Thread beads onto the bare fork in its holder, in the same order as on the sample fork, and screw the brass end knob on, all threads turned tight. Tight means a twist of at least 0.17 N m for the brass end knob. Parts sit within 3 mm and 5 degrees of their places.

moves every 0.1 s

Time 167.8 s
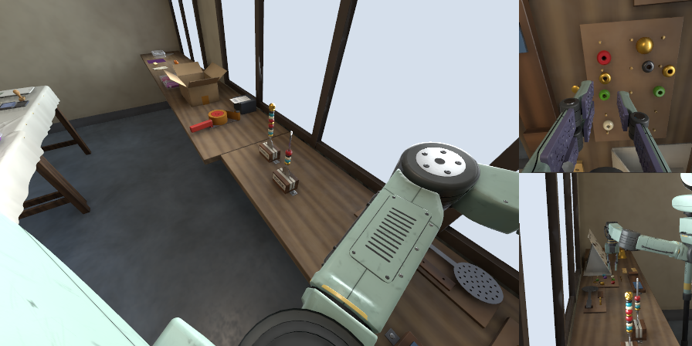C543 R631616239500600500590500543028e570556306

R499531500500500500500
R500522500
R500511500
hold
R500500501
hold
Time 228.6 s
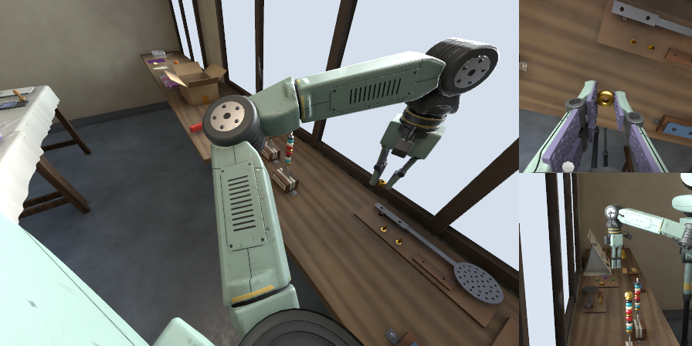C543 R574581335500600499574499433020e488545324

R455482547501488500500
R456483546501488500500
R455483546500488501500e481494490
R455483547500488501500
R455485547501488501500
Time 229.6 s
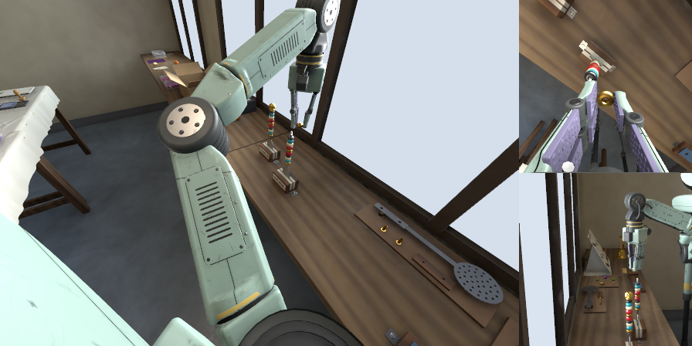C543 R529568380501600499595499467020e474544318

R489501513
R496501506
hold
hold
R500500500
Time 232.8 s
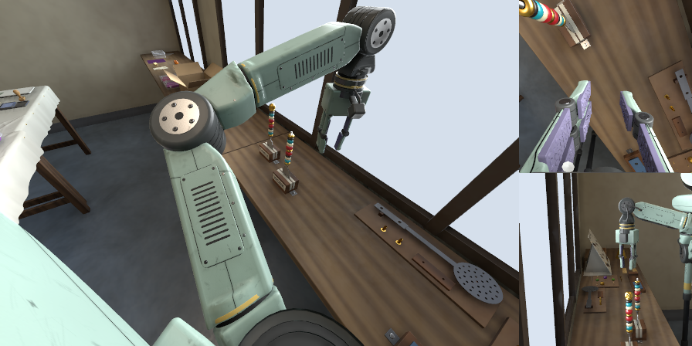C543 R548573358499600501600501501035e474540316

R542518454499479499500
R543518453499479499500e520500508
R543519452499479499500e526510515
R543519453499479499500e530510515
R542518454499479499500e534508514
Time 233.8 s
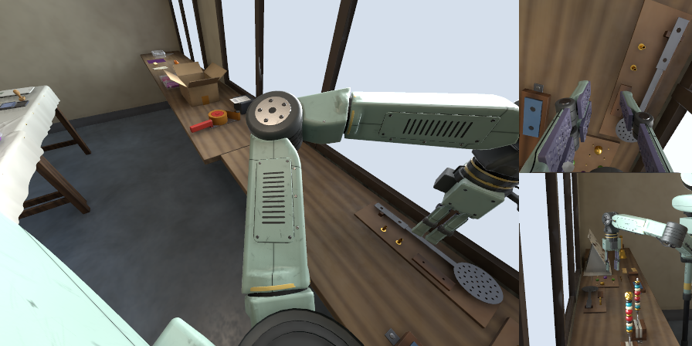C543 R597594304499600501565500576035e511545327

R542518454499479499500e553507497
R542518454500479499500e555512495
R543518453500478499500e557510489
R542518454500479499500e553503483
R542519454500479499500
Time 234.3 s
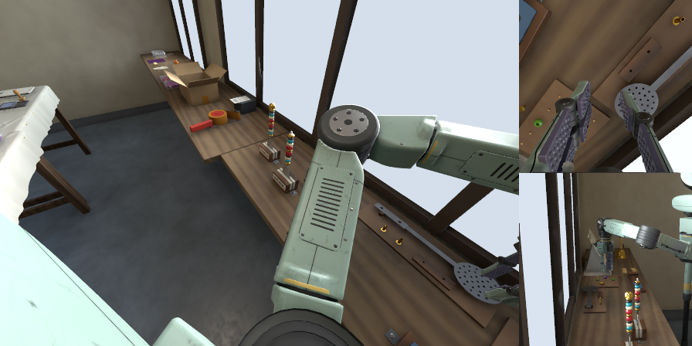C543 R618603281499600500534500594035e542548322

R540521457500483499500
R537524460500488499500
R529527469500494499500
R520529480
R511526490
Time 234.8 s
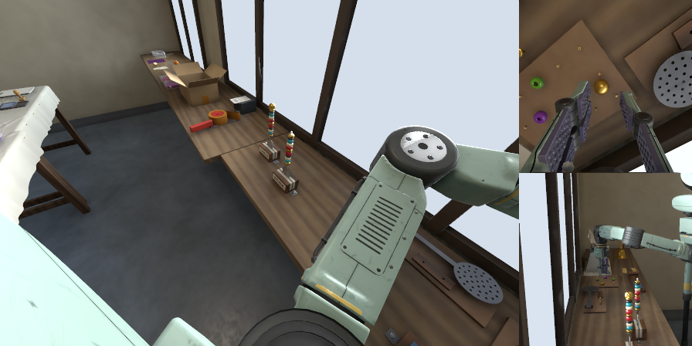C543 R638618259499600501512499599035e564553310

R505520496
R501511499
hold
R500501501
hold
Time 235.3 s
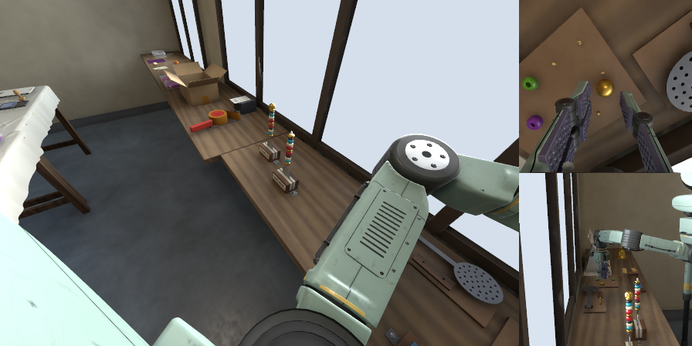C543 R639624258500600500512500599035e565555310

hold
hold
R500508500
R500516500
R500519500
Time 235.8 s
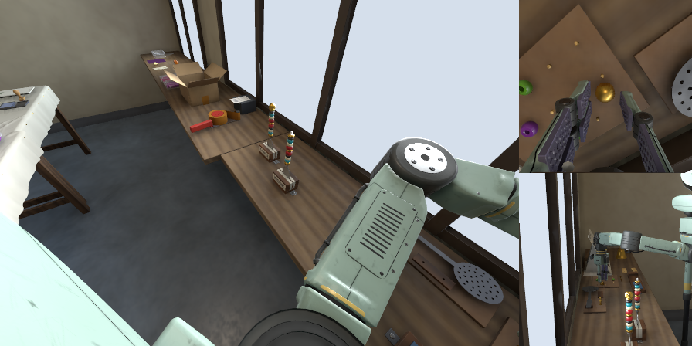C543 R639628258500600500512500599035e566557310

R501515500
R500510500
R500507500500499500477
hold
hold
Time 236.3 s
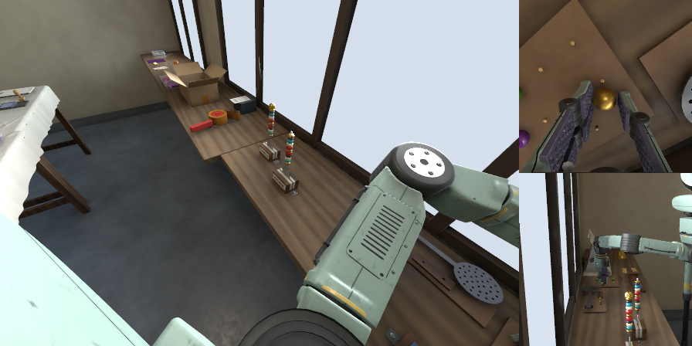C543 R639632258500600500511500599026e566560311

hold
hold
hold
R500498500
R500490500
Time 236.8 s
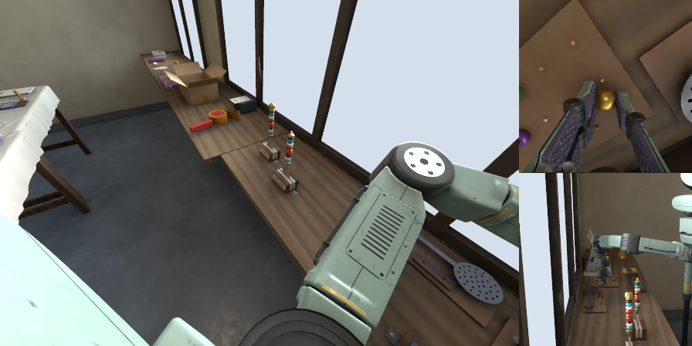C543 R639632258500600500511500599023e566559311

R499478501
R497467503
R493459508500499500500
R483458520500492500500
R471460533500482500500e464491522
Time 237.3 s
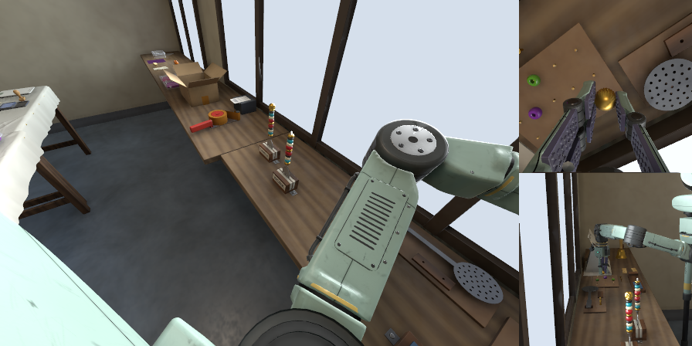C543 R633612265501600501502499600023e559550313

R462470542499471501500e455497527
R459478547499462501500e448492524
R458481547500459501500e448497521
R456480548500458501500e445498518
R456481549500457501500e443491511
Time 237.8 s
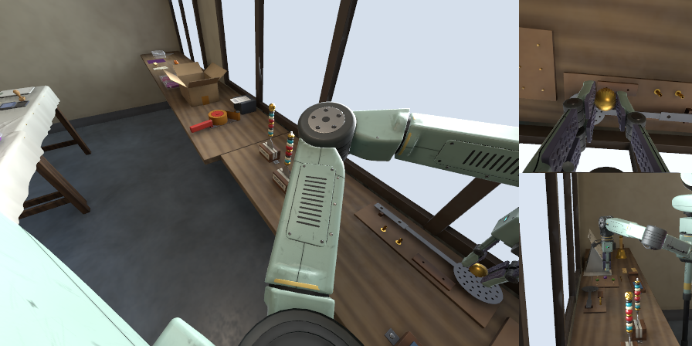C543 R611599290501600500436501576023e531548325

R457481549500458501500
R457481548500458502500
R457481548499458501500e450499501
R457482548500458501500e453504500
R456481550500457501500e453495493
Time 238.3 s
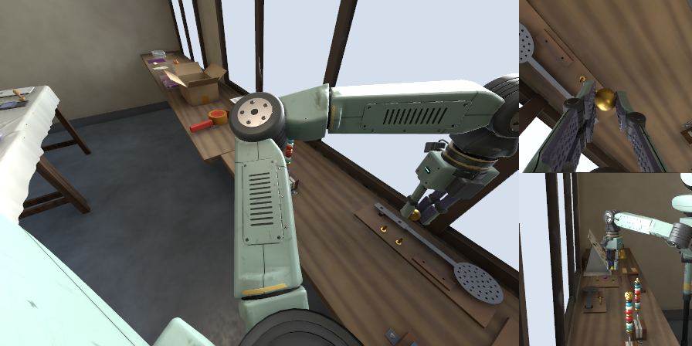C543 R587589316501600500400501508023e501544326

R457481548500458501500e457489488
R457480549500458501500
R458481548500459501500
R458481547500459501500
R457481548501458500500e476498490
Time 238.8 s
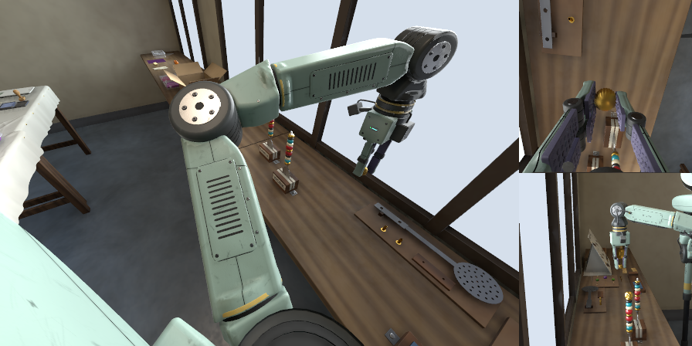C543 R563578342500600499425500434023e480538318

R457481548501458500500e481503494
R457482548500459501500e487496492
R458482548500459501500
R458485548501458501500
R461490545501460501500
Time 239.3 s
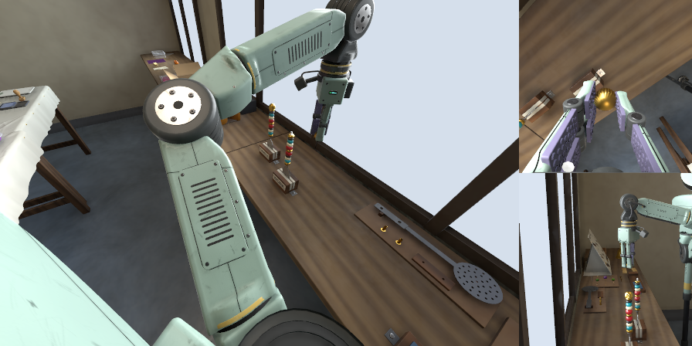C543 R540569368500600499494499400023e474535314

R466494539501468501500
R472498532501477500500
R479501524501488500500
R486502517
R493501510501500501500
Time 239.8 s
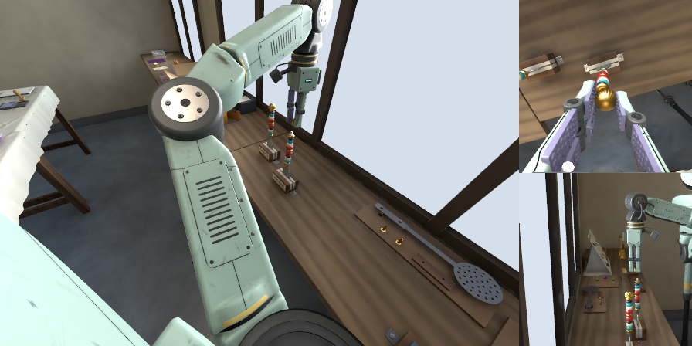C543 R527568382501600500524500403023e475535314

hold
hold
hold
R496506500
R493512499
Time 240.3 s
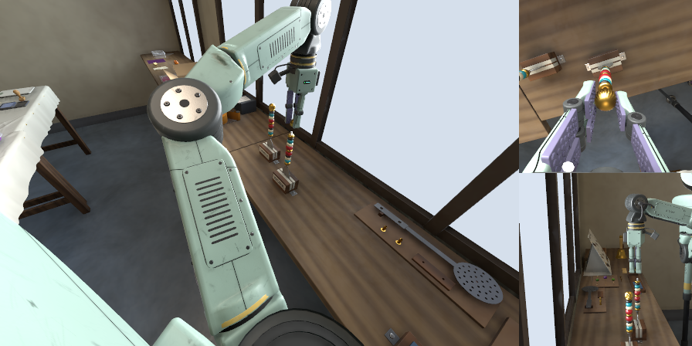C543 R526570382500600500523500403023e475535314

R495513499
R498510500
R500506500
hold
R500500500
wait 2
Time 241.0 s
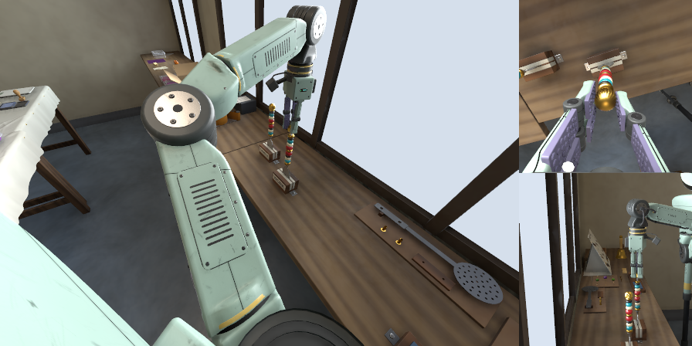C543 R525574382500600500523500403023e472537314

R500502500
R500503500
R500504500
R500505500
R500505500
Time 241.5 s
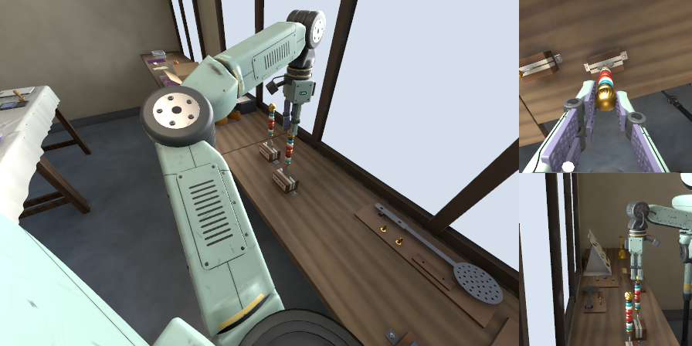C543 R525576382500600500523500403023e471538314

R500504500
R500500500
hold
hold
hold
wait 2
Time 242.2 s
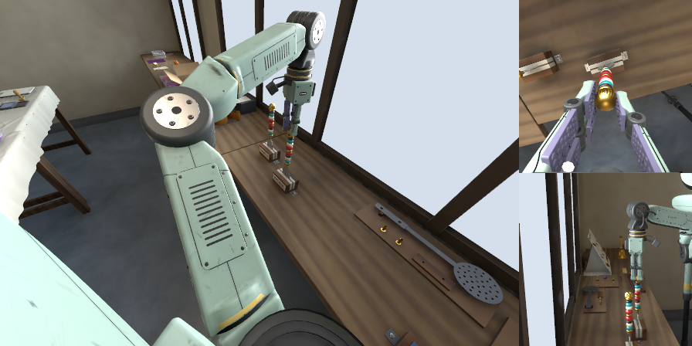C543 R525576382500600501523501403023e471538314

R500500500499522500500
R500500500499544500500
R500500499499551500500
R500500499499550501500
R500500499499552501500
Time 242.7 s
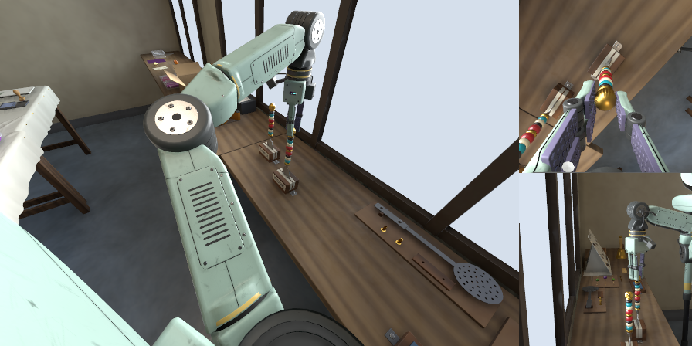C543 R525576382500600500454500411023e471542316

R500500500499551501500
R499500500499553501500
R499500500499552501500
R499500500500551501500
R500500500500549501500
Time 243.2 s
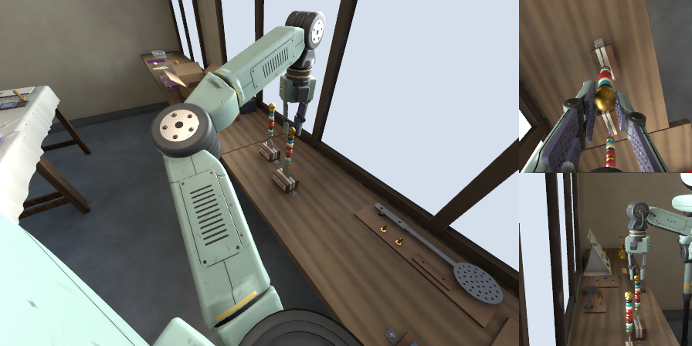C543 R525576382500600500402500479023e470546318

R500500500500537501500
R500500500500524501500
R499500500500518501500
R499500500500517501500
R500500500500517501500
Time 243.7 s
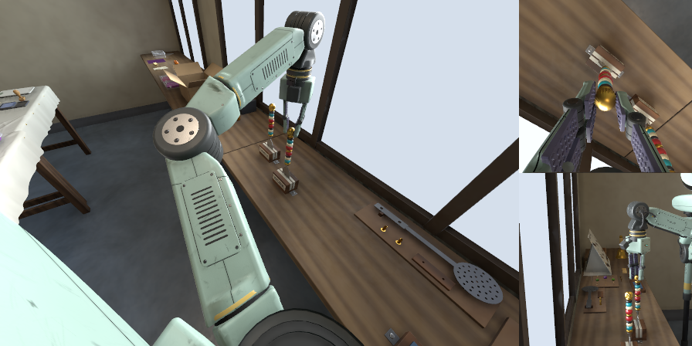C543 R525576382500600500408500539023e471548319

R500500500500519501500e500494497
R500500500500532501500
R500500500500545501500
R500500500500551500500
R500500500500548500500e498496496
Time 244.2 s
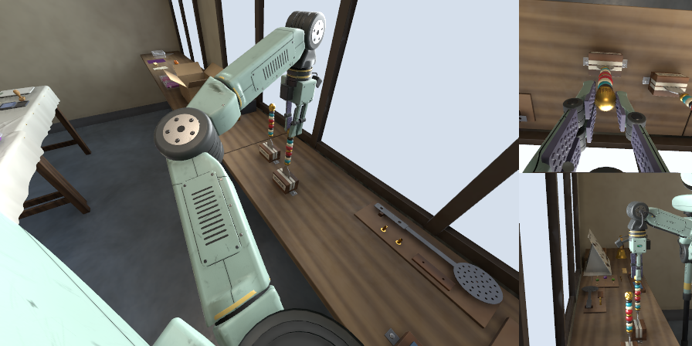C543 R525576382500600500444500583023e471549319

R500500500501536500500
R500500500500524500500
R500500501500519500500
R500500500501517500500
R500500500501517500500
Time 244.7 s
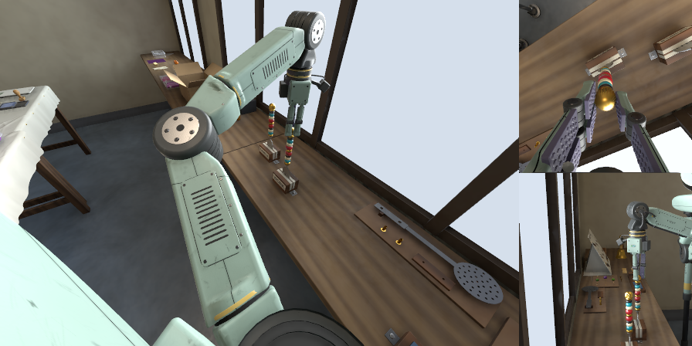C543 R525576382500600500500500600023e471548318

R500500500501520500500
R500500500500531500500
R500500500500544500500e500494498
R500500500500550500500
R500500500500551500500
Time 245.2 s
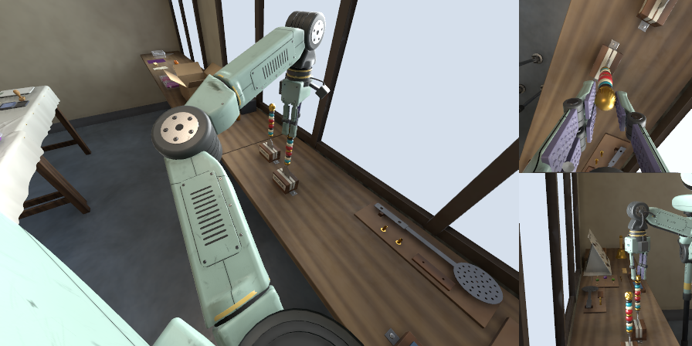C543 R525576382500600500562500578023e470547318

R500500500500551500500e500502501
R500500500500551500500e499495497
R500500500500553500500
R500500500500552500500
R500500500499552500500
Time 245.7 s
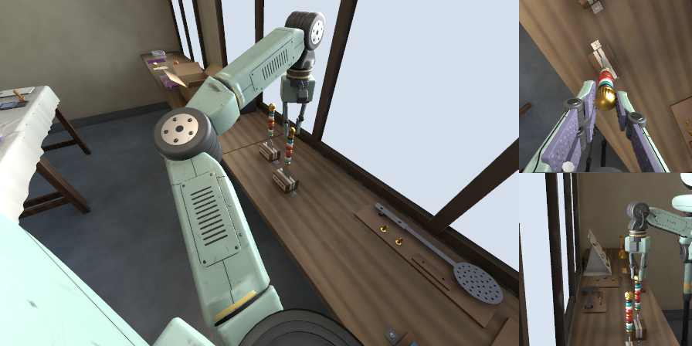C543 R525576382500600500600500492023e470548319

R500500500499549500500
R500500500500530500500
R500500500500511500500
hold
hold
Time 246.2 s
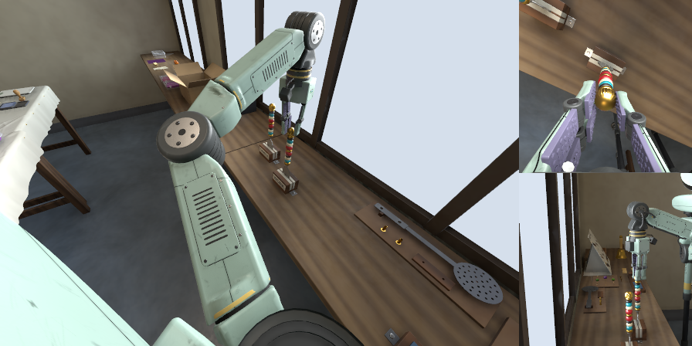C543 R525576382500600500585500448023e471550320

R500500500500500500510
R500500500500500500509
hold
hold
R500500500500496500500
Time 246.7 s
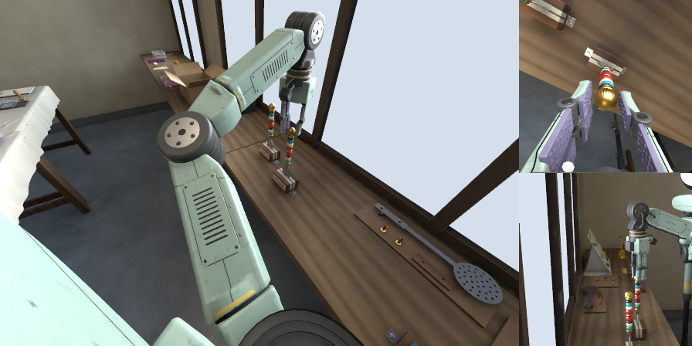C543 R525576382500600500585500448032e471550320

R500500500500477499500
R500500500500456499500
R500500500500448500500
R500500500500445500500e500489496
R500500500500445500500
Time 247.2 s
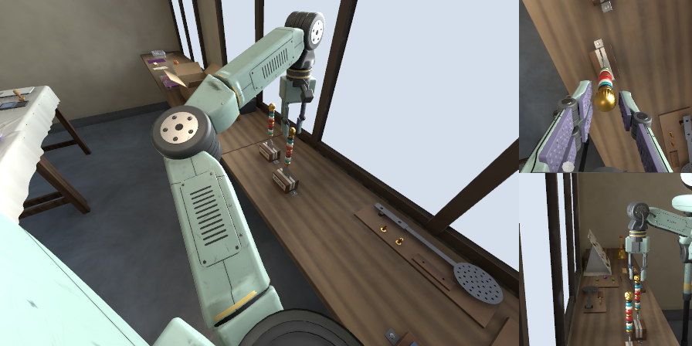C543 R525576382500600500595500531032e470547318

R500500500500446500500
R500500500500445500500
R500500500500444500500
R500500500500445499500
R500500500500446500500
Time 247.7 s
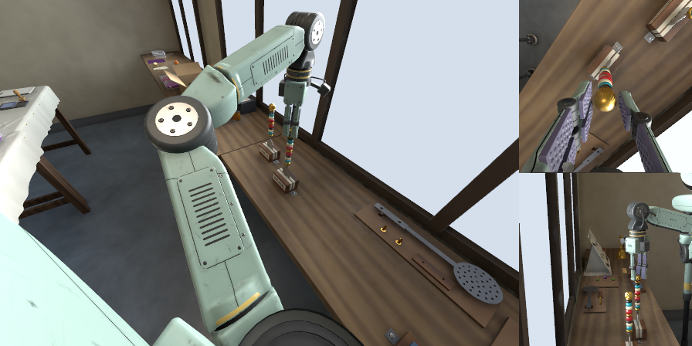C543 R525576382500600500522500598032e470542316

R500500500500446500500
R500500500500446500500
R499500499500445500500
R500499500501445500500e500496498
R500500500500444500500
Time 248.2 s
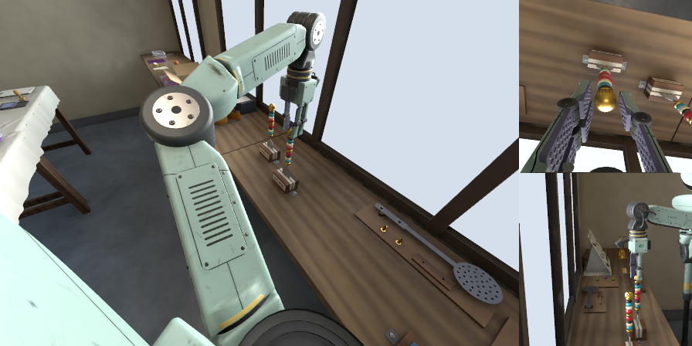C543 R525576382500600501427499569032e471538314

R500500500500446500500e501500500
R500500500500446500500e500501500
R500500500500444500500
R500500500500445500500e500500500
R500500500500446500500
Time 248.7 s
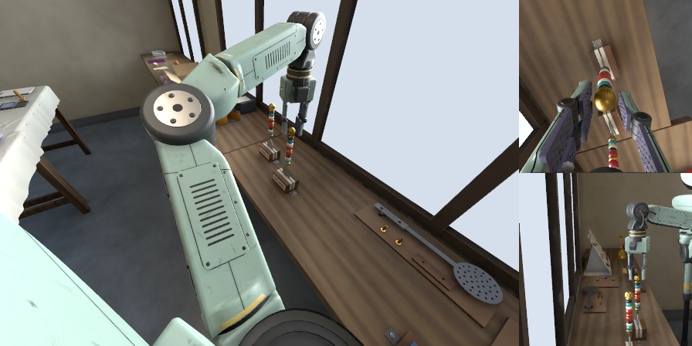C543 R525576382500600500404500472032e472537313

R500501500500445500500e500503502
R500499500500446500500e499504502
R500500500500445500500
R500500500500445500500e500500500
R500500499500446500500
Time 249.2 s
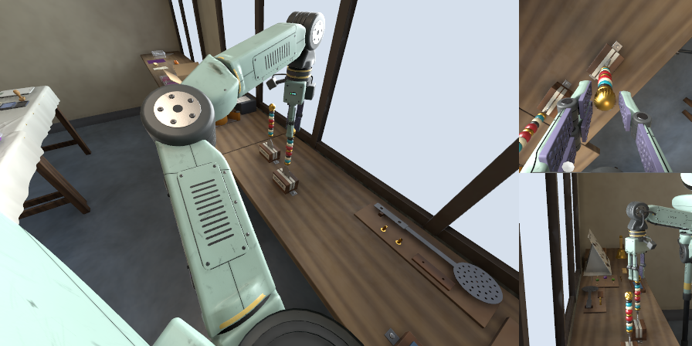C543 R525576382500600500465500406032e472537314

R500500500500446500500e501496498
R500499500500446500500
R500500500500448500480
R500500500500468500500
R500500500500490500500
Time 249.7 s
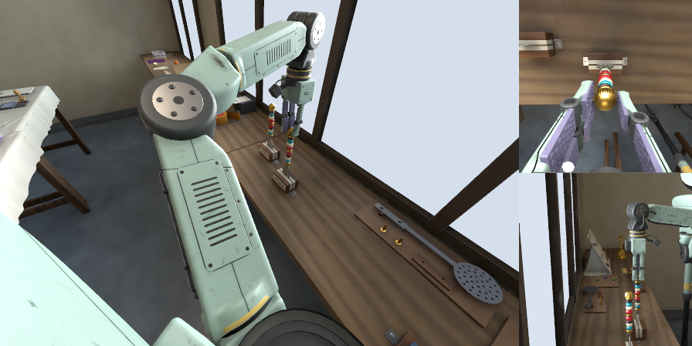C543 R525576382500600500551500414027e472534312

hold
R500500501500500500500
hold
R500500500
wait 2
R500500500500521500500
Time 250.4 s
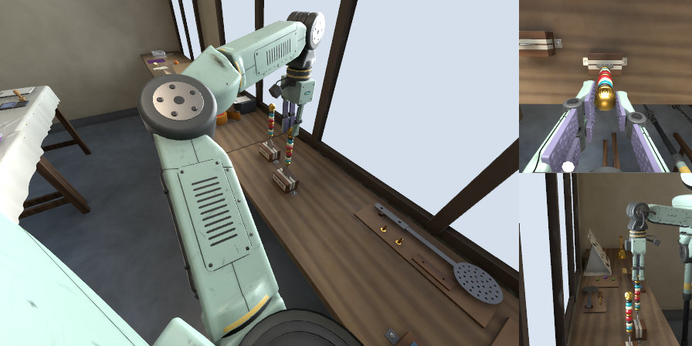C543 R525576382500600499552499415023e473534312

R500500500500543500500
R500500500500551500500
R500500500500551500500
R500500500500551500500
R500500500500551500500
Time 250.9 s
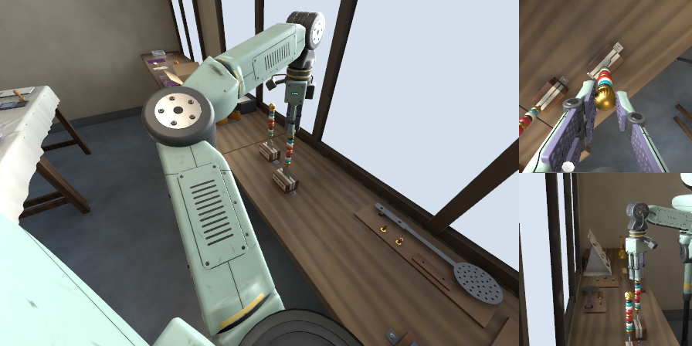C543 R525576382500600499475499403023e471539314

R500500500500550500500
R500500500500550500500
R500500500500550500500
R500500500500552500500
R500500500500552500500
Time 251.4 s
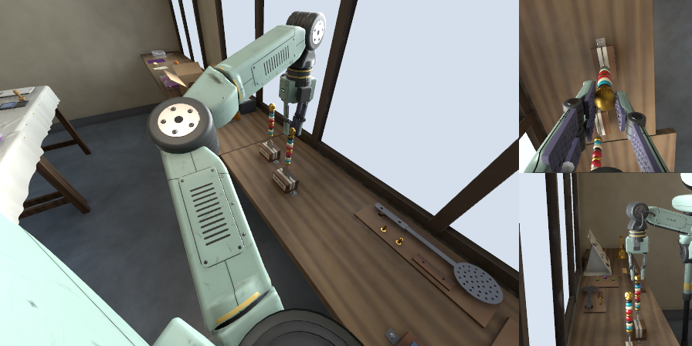C543 R525576382499600500407499464023e471543316

R500500500500552500500
R500500500500550500500
R500500500500550500500
R500500500500552500500
R500500500500550500500e500500500
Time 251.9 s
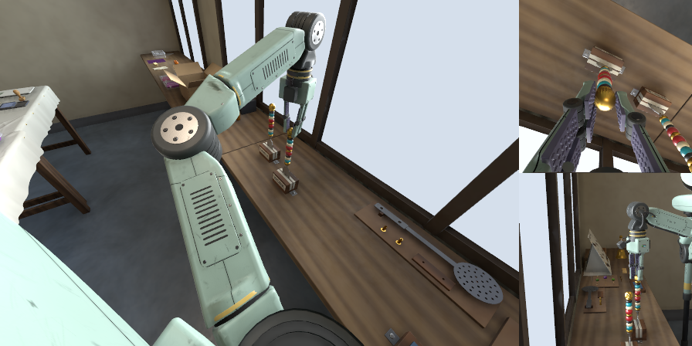C543 R525576382500600501423499564023e470547318

R500500499499551500500
R500500499499551500500
R500500500500551500500
R500500500499550500500e500497499
R500500500499550500500e500493497
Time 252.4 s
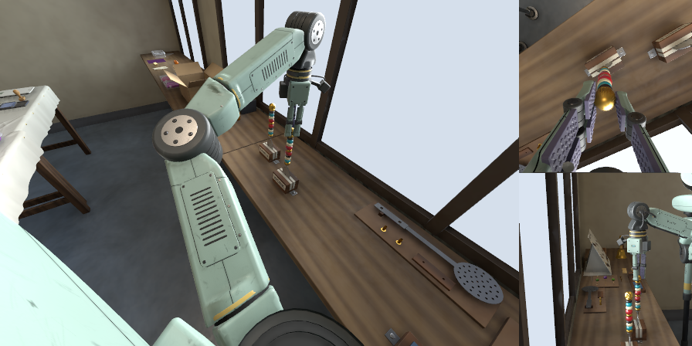C543 R525576382500600501510499600023e470548318

R500500500499550500500
R500500500499551500500
R500500500499552500500e501500500
R500500499500551500500e500495498
R500500499500550500500
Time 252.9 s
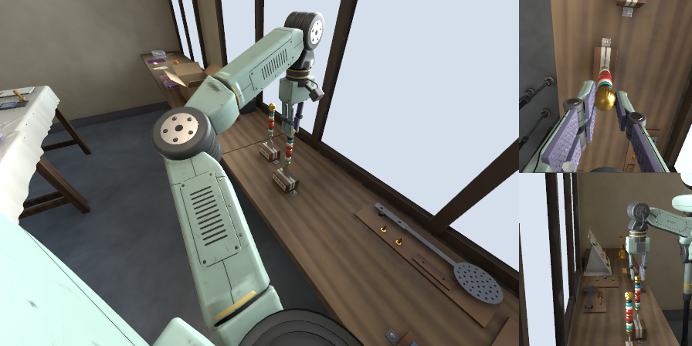C543 R525576382501600500587499549023e470547318

R500500500500551501500
R500499500500551501500
R500499500500551500500
R499499500500547500500e501500501
R500499500500529501500
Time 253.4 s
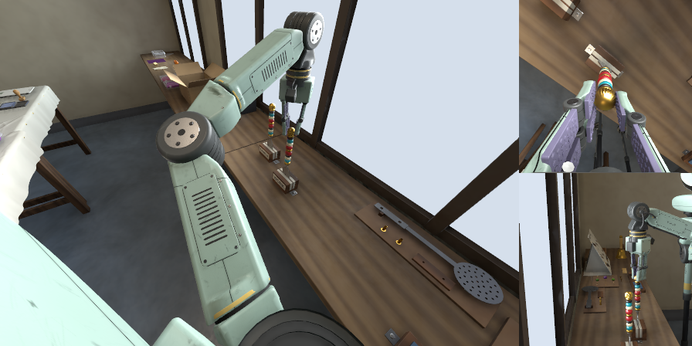C543 R525576382501600499594499467023e471550319

R500499500500510501500
hold
hold
hold
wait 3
R499498500501500500510
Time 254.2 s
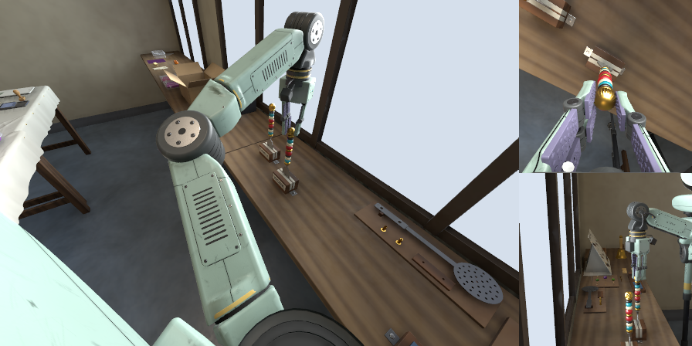C543 R525576382501600499587499451023e471550319

R499498500501500500509
R500499499
hold
R500501500500487500500
R500500500499464500500
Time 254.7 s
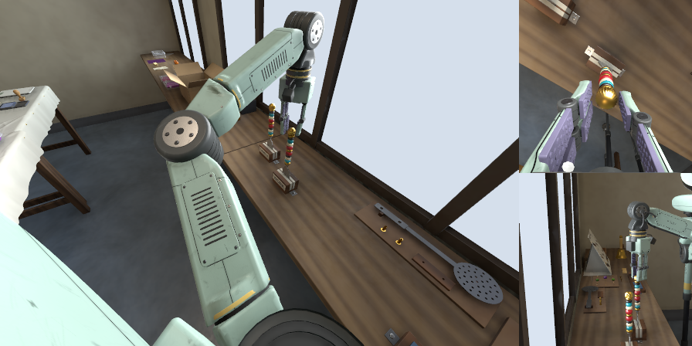C543 R525576382501600500594499465032e470549319

R500500500499447500500
R500500500500443500500
R500500500500441500500e499488494
R500500500500441500500
R500499500500441500500
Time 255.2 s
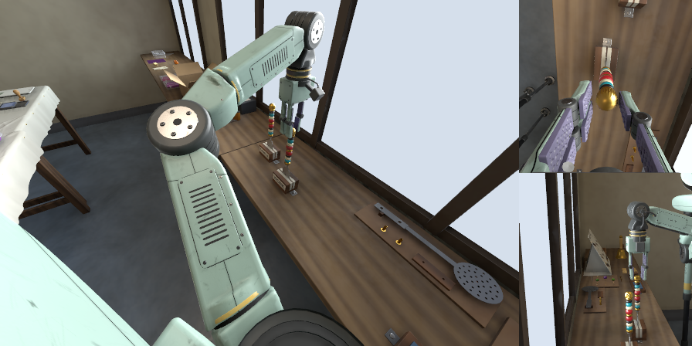C543 R525576382501600500574500568032e470544317

R500500500500442500500
R500500501500442500500
R500500500500442500500
R500500500500442500500
R500500500500442500500
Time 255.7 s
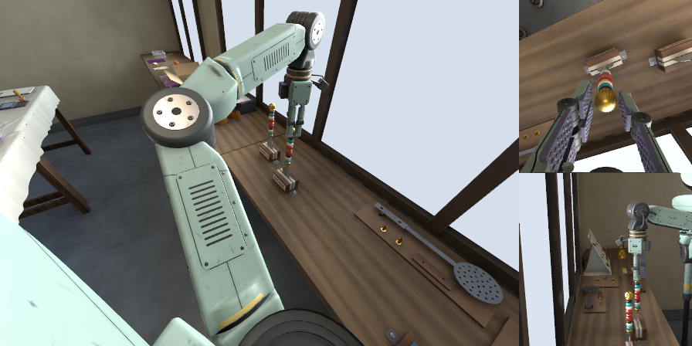C543 R525576382500600500473500596032e471538314

R500499500500441500500e500497498
R499499500500442500500
R500500500500440500500e499502501
R500500500500441500500
R500501500500442500500e501500500
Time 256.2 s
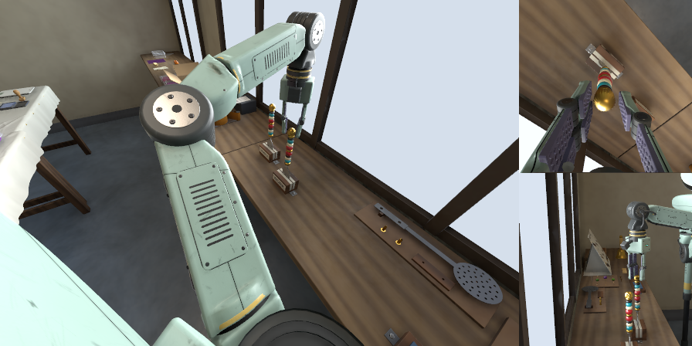C543 R525576382500600500402500518032e471537313

R500500500500442500500e501502501
R500500500500442500500e501500501
R500499500500442500500e500501501
R500500499500440500500
R500501500500441500500e500500500
